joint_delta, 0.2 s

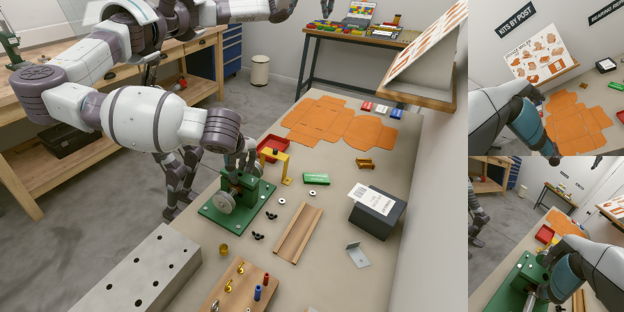R joints 104 75 -85 90 123 -72 -74, 650 -471 123, 1 0 -100, 15 99 0, 34, tips 21 30 153, 34 84 155, 9 84 155. L joints 111 42 -48 114 68 -112 57, 660 163 462, 0 0 -100, -100 0 0, 119, tips 22 14 152, 30 -130 154, 6 -130 154. Torso joints 477. Base. Camera 875 -1007 656, -32 71 -63, 91 42 0

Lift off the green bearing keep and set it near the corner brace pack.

R510501510502499484512485t502526493i499487497m499487495 L499500500501500500500500 B500500500
